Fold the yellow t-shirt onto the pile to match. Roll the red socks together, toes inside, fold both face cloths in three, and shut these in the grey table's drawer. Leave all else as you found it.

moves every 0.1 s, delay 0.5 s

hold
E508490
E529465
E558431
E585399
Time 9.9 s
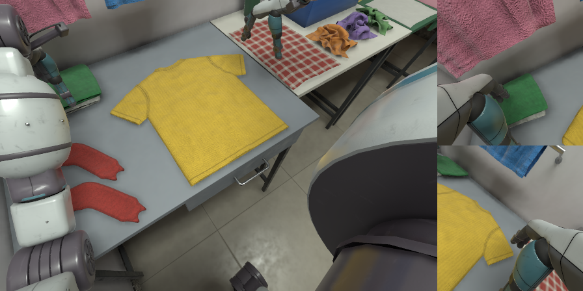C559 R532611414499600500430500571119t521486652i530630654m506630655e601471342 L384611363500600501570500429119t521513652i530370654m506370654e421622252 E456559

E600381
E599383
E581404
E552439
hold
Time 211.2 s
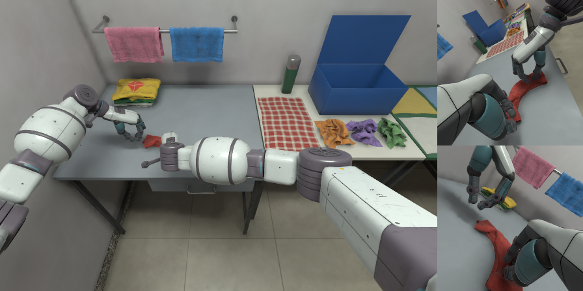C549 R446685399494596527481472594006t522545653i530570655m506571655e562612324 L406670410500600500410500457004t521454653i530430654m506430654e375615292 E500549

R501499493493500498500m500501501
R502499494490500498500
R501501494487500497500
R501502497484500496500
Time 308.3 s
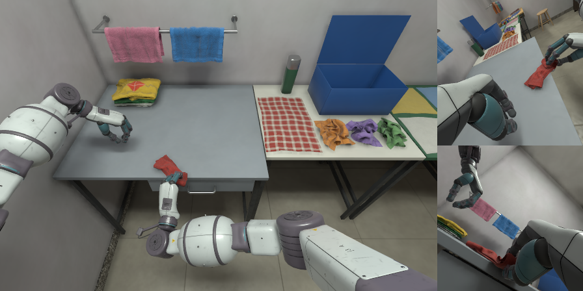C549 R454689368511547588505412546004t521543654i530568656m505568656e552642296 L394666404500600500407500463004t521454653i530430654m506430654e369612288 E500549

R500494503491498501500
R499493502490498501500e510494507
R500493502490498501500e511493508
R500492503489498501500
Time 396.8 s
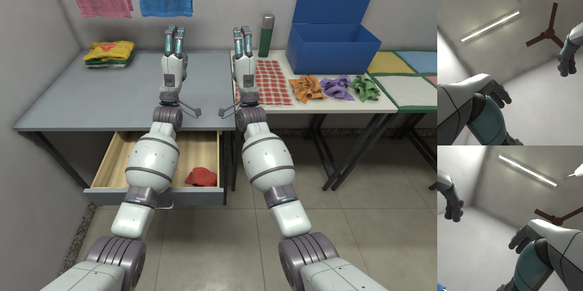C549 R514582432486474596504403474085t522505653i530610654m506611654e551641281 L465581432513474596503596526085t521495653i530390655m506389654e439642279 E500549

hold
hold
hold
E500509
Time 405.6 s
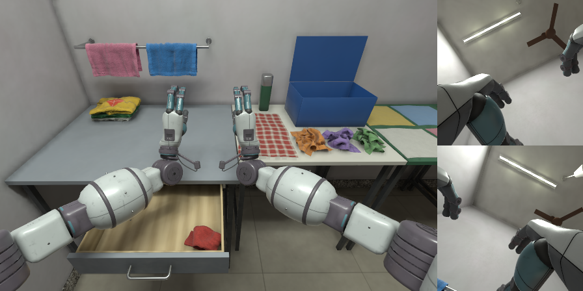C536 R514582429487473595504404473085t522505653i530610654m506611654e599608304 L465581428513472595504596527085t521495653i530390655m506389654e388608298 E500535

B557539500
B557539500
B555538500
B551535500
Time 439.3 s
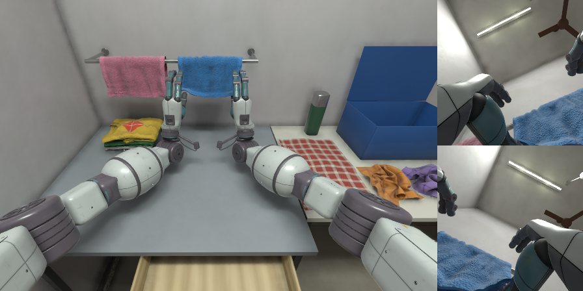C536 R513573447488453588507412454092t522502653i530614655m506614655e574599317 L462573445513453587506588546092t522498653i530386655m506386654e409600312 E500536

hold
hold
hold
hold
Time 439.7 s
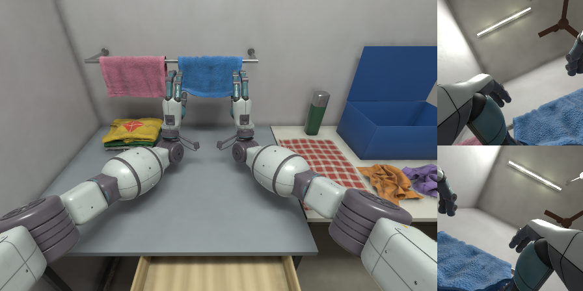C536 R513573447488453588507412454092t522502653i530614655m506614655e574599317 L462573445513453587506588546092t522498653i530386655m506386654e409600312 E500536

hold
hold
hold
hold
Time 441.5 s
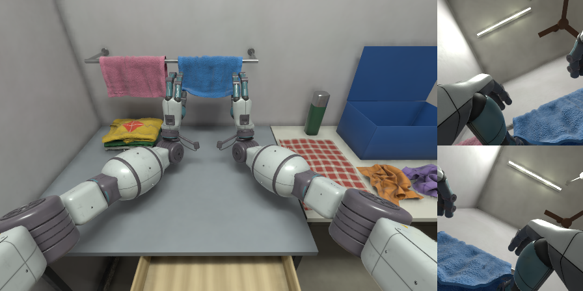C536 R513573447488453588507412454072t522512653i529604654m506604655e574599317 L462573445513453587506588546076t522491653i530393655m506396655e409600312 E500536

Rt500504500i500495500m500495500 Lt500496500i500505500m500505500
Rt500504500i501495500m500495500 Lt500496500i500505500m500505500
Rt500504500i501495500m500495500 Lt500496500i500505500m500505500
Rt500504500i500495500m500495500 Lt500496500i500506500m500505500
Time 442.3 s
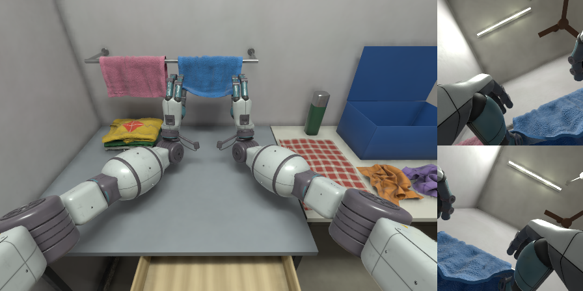C536 R513573447488453588507412454050t522521653i529591655m506592654e574599317 L462573445513453587506588546055t522482653i529404655m506409655e409600312 E500536

Rt499504500i500495500m500495500 Lt499495500i500506500m500505500
Rt499505500i500495500m500495500 Lt500495500i500506500m500505500
Rt500505500i500495500m500495500 Lt500494500i500506500m500505500
Rt500505500i500495500m500495500 Lt500494500i500506500m500505500
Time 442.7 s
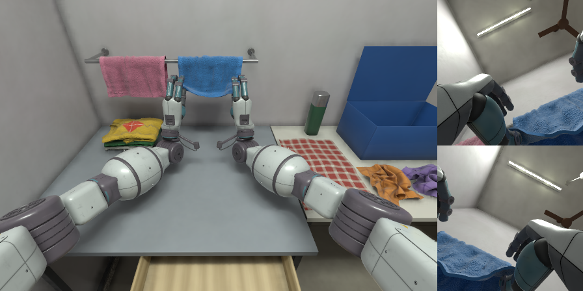C536 R513573447488453588507412454039t522526653i530584655m506586654e574599317 L462573445513453587506588546042t522476653i529412655m506416655e409600312 E500536

Rt500505500i500495500m500495500 Lt500494500i500506500m500505500
Rt500505500i500495500m500495500 Lt500494500i500506500m500505500
Rt500505500i500495500m500495500 Lt500494500i500506500m500505500
Rt500505500i500495500m500495500 Lt500494500i500507500m500505500
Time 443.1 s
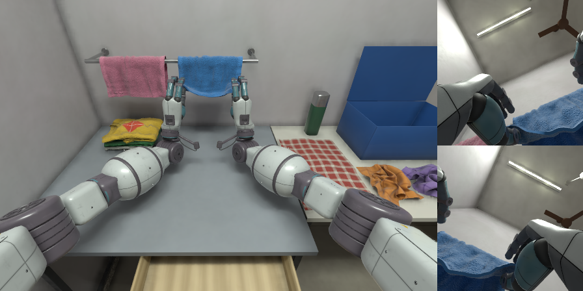C536 R513573447488453588507412454029t521530653i530579655m506580654e574599317 L462573445513453587506588546031t521471654i529419655m506421655e409600312 E500536

Rt500505500i500495500m500495500 Lt500494500i500507500m500505500
Rt500505500i500494500m500495500 Lt500494500i500507500m500505500
Rt500505500i500494500m500495500 Lt500494500i500507499m500505500
Rt500505500i500494499m500495500 Lt500494500m500506500
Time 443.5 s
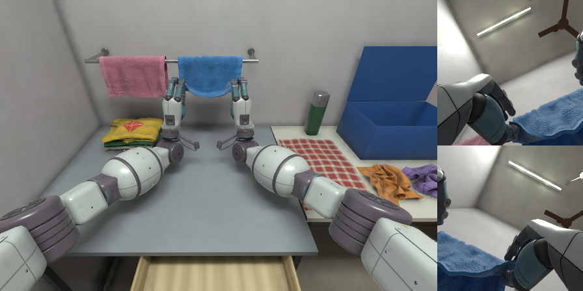C536 R513573447488453588507412454017t521536653i530573655m506574654e574599317 L462573445513453587506588546017t522464654i529426655m506427655e409600312 E500536

Rt500506500i500495499m500495500 Lt500494500i500504499m500505500
Rt500507500m500495500 Lt500493499
Rt500508499 Lt500492499
Rt500510497i499492497m500497499 Li500503499
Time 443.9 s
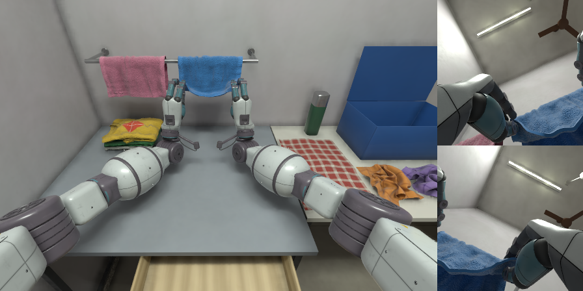C536 R513573447488453588507412454006t522542653i530567655m506568655e574599317 L462573445513453587506588546004t522457654i529434656m506433655e409600312 E500536

Rt501517494i499487495m501494497 Lt501490497i500506498m500503498
Rt502523492i499483494m501492496 Lt502484494i500511496m500505497
Lt503479492i499514494m500506496
hold
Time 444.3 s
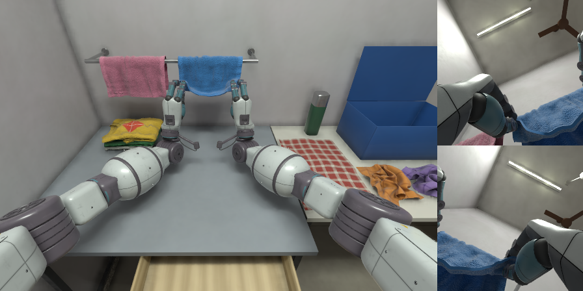C536 R513573447488453588507412454000t522544654i530565656m506562655e574599317 L462573445513453587506588546000t521453654i529437655m506439655e409600312 E500536

hold
R500501501
R500502501 L500501501
R500503501 L500502501
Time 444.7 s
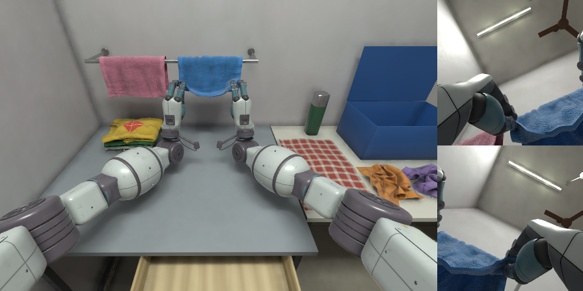C536 R513573447488453588507412454000t521546654i531564655m506561655e574599317 L462573445513453587506588546000t520450654i530438655m506440654e409600312 E500536

R500503501 L500503501
R500503502 L500503501
R499503502 L500503502
L501503502
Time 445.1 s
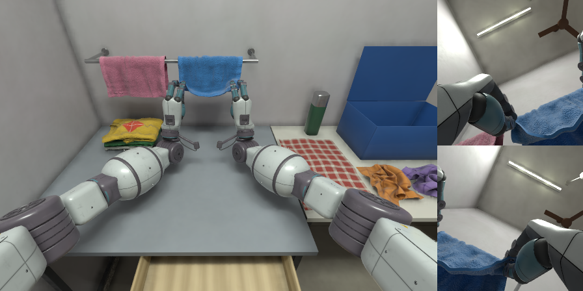C536 R513573447488453588507412454000t522546654i532563655m506561655e574599317 L462573445513453587506588546000t520449653i529438655m505441653e409600312 E500536

R499503501 L501503501
R500503501 L500502501
R500503501 L499502501
R500502501 L500503502
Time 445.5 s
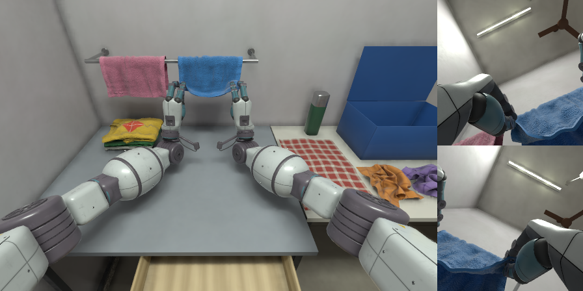C536 R513575447488453588506412454000t522546654i532563655m506561655e573600317 L462574446513453587506588546000t520449653i529438655m505441653e409600312 E500536

R500503501
R500503502 L501503501
R500503502 L500503501
R500503502 L500503502
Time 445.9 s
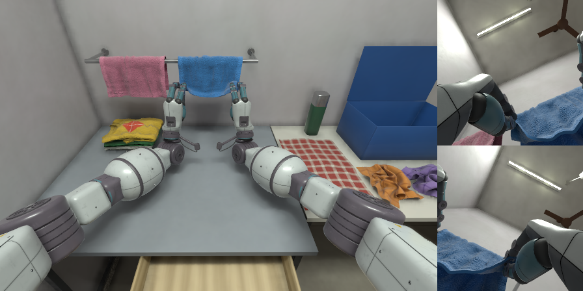C536 R513576448488453588507412454000t522546654i532563655m506561655e571600317 L462575446513453587506588546000t520449653i529438655m505441653e411601313 E500536

R500503501 L500503502
R499503501 L501502502
R499503501 L501503501
R499503501 L501503501
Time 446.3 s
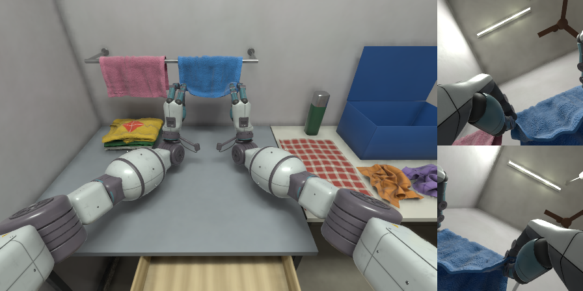C536 R513577448488453588507412454000t522546654i532563655m506561655e570600318 L462576447513453587506588546000t520449653i529438655m505441653e412601313 E500536

R500503502 L500503501
R500503502 L500503501
R500503501 L500502501
R500503501 L500503502
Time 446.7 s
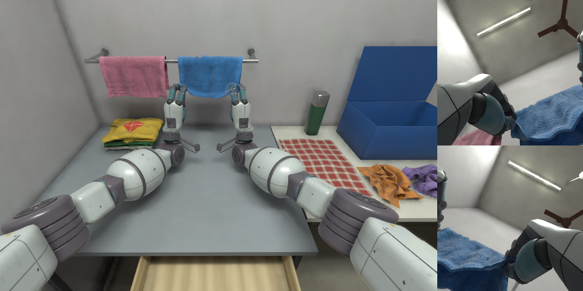C536 R513578449488453588507412454000t522546654i532563655m506561655e569600318 L462577448513453587506588546000t520449653i529438655m505441653e413601314 E500536

R500503501 L500502502
R500502502 L500503501
R500502502 L500503501
R500503501 L500503501
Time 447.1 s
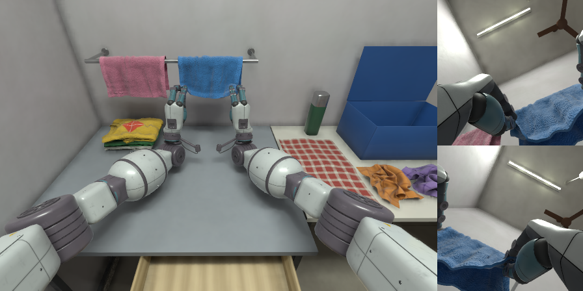C536 R513579450488453588507412454000t522546654i532563655m506561655e567600318 L462578448513453587506588546000t520449653i529438655m505441653e415601314 E500536

R499503501 L501502502
R499503501 L501503502
R499502502
R501503502 L499503501
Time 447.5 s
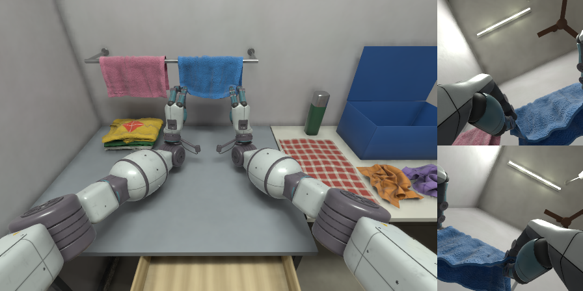C536 R513580450488453588507412454000t522546654i532563655m506561655e565600318 L462579449513453587506588546000t520449653i529438655m505441653e416601314 E500536

R500503501 L500503501
R500503501 L500503502
R500503501 L501503502
R500502501
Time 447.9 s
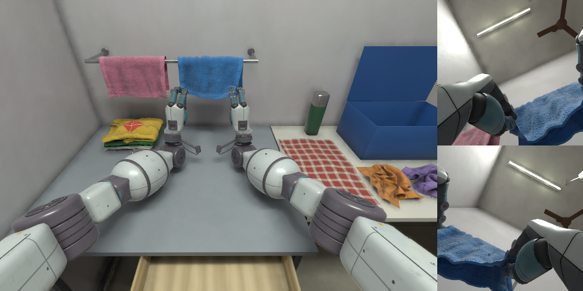C536 R512581451488453588507412454000t522546654i532563655m506561655e564600318 L463580449513453587506588547000t520449653i529438655m505441653e418601315 E500536

hold
L500501500
hold
L500500500
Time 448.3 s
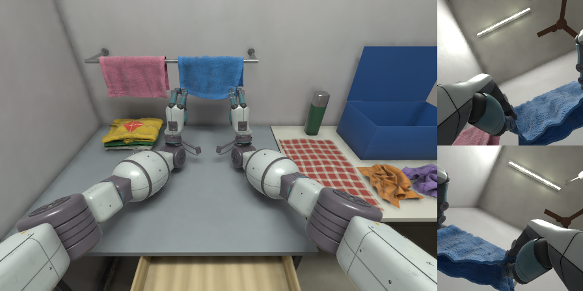C536 R513583451488453588507412454000t522546654i532563655m506561655e562600319 L463581450513453587506588546000t520449653i529438655m505441653e419601315 E500536

hold
hold
hold
L500498496t503488496i500507497m500498500
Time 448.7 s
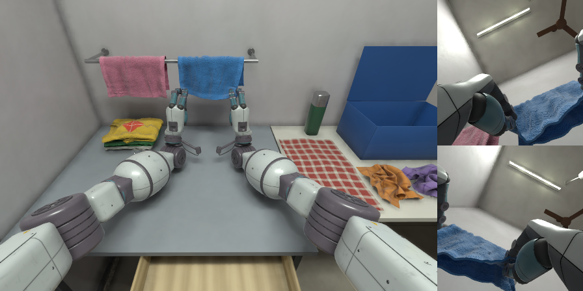C536 R513583451488453588506412454000t522546654i532563655m506561655e561600319 L463582450513453587506588546000t520449653i529438655m505441653e420601315 E500536

L500496492499500500500t501518503i501477504m499472506
L499496491t500548502i501447502m497442504
L498496491499500500500t499560500i501441500m501435500
L500497491499500500500t501549496i499458496e483500495
L500498492t502526495i499478495
L500497492499500500500
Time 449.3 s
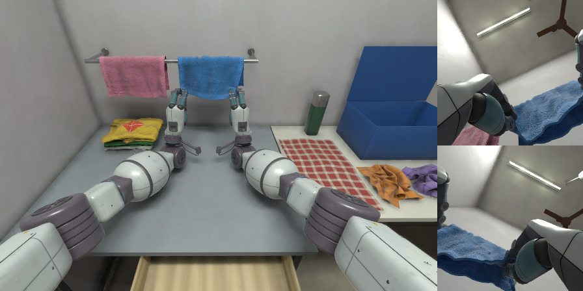C536 R513583451488453588507411454000t522546654i532563655m506561655e561600319 L463582450513453587506588546000t520449653i529437655m505440654e419602315 E500535

L499497492
L499498494499501500500
L500499497499501501500
hold
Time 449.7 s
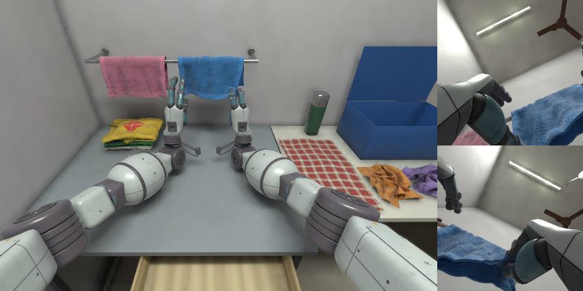C536 R513583451488453588507412454000t522546654i532563655m506561655e561600319 L462580446512455588506589545106t520503655i530379656m505375656e412603312 E500536

L500500500
L500500499499500500500
hold
hold
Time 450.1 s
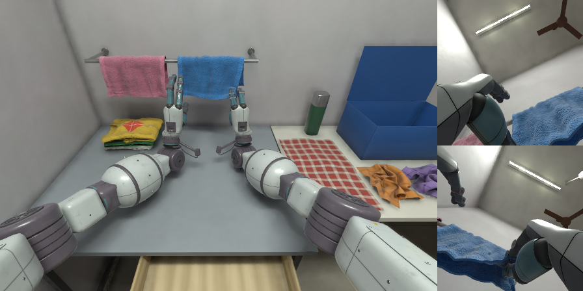C536 R513583451488453588507412454000t522546654i532563655m506561655e561600319 L462579443512456589507590543119t522514652i529373654m506370655e407603310 E500536

L500499499
hold
L500500499
hold
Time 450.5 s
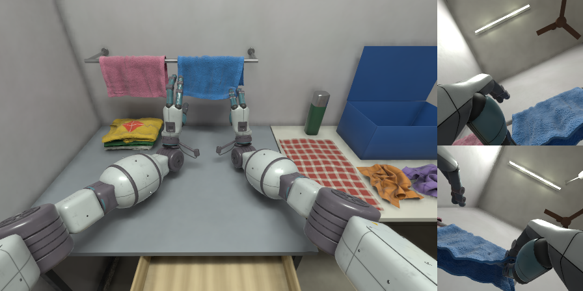C536 R513583451488453588507411454000t522546654i532563655m506561655e561600319 L462579443513457589506590542119t522514652i529373654m506370655e405603309 E500536

hold
L499500499
hold
hold
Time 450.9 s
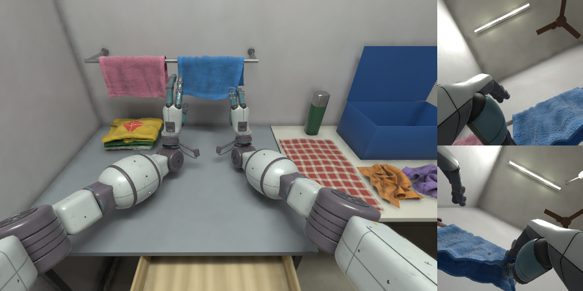C536 R513583451488453588507411454000t522546654i532563655m506561655e561600319 L462579442513458590506591542119t522514652i529373654m506370655e405603309 E500536

L500500499
hold
L500501498
hold
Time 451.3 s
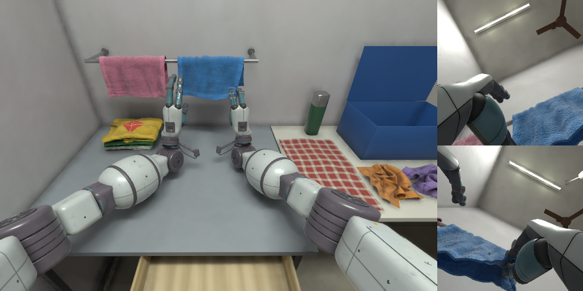C536 R513583451488453588507411454000t522546654i532563655m506561655e561600319 L462579442513458590506591542119t522514652i529373654m506370655e404603309 E500536

hold
L499500499501500500500
hold
L500500498501500500500
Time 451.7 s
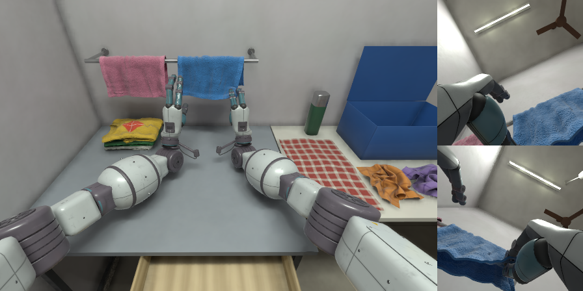C536 R513583451488453588507411454000t522546654i532563655m506561655e561600319 L462579442513458590506591542119t522514652i529373654m506370655e404604308 E500536

hold
L500501498501500499500
hold
L500501499502500500500
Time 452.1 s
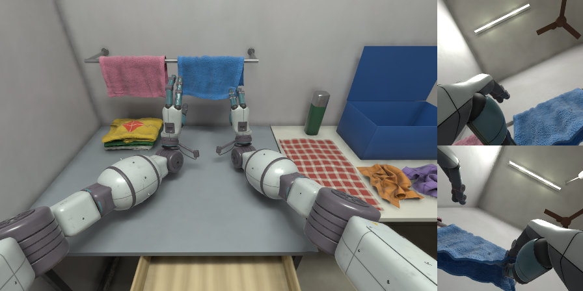C536 R513583451488453588507412454000t522546654i532563655m506561655e561600319 L462579441513457590506590542119t522514652i529373654m506370655e404604308 E500536

L500500499
L500501498
L500501498501500499500
L499500498502500499500
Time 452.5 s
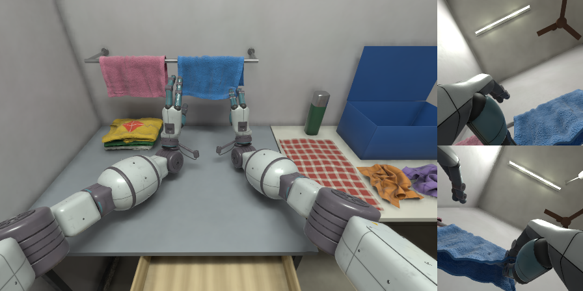C536 R513583451488453588507412454000t522546654i532563655m506561655e561600319 L462579440513456589506590543119t522514652i529373654m506370655e404604308 E500536

L500500499
L500501499501500500500
L500501498502500500500
hold
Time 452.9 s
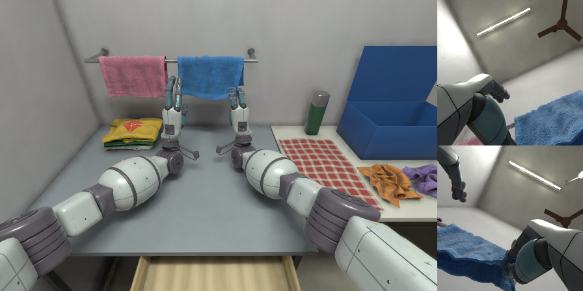C536 R513583451488453588507411454000t522546654i532563655m506561655e561600319 L462579440513455588506589545119t522514652i529372654m506370655e405604308 E500536

L500501498502500500500
L500501498
L500501498501500500500
hold
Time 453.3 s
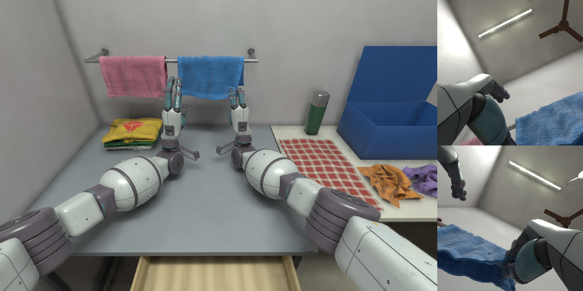C536 R513583451488453588507411454000t522546654i532563655m506561655e561600319 L462579439512453587507588547119t522514652i529372654m506370655e405605308 E500536

L499500500
hold
hold
hold
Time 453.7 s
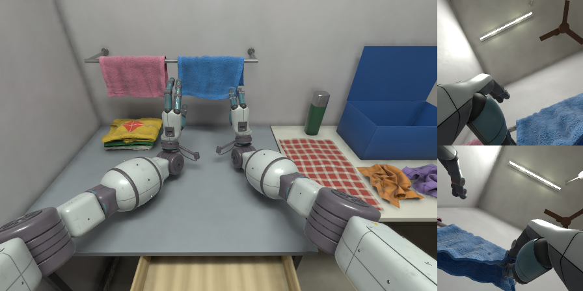C536 R513583451488453588507411454000t522546654i532563655m506561655e561600319 L462580438512451586507587549119t522514652i529372654m506370655e406605309 E500536

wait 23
L497500501
L494500504
L492500508
L493500512
L495500516
L496500518
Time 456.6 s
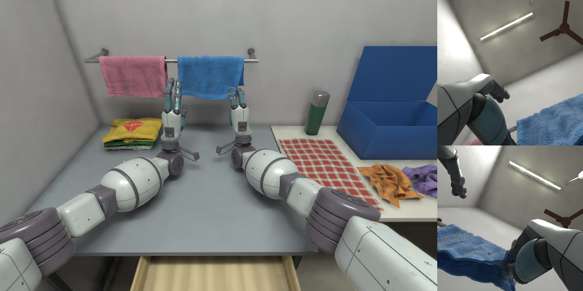C536 R513583451488453588507411454000t522546654i532563655m506561655e561600319 L461580438512450586507587549119t522514652i529372654m506370655e406605308 E500536

L499498519
L499498519
L501497518501500500500
L500496517502500499500
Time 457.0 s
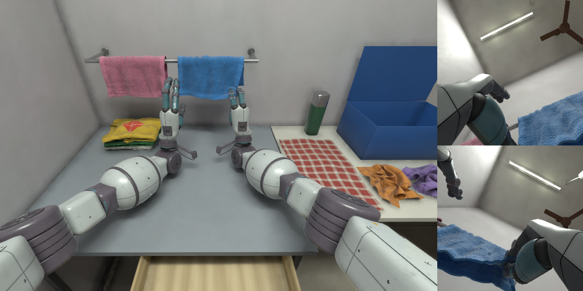C536 R513583451488453588507412454000t522546654i532563655m506561655e561600319 L459580441513450586507587549119t522514652i529372654m506370655e408604310 E500536

L500495516502500499500
L500494514502499499500
L501493510
L501492507
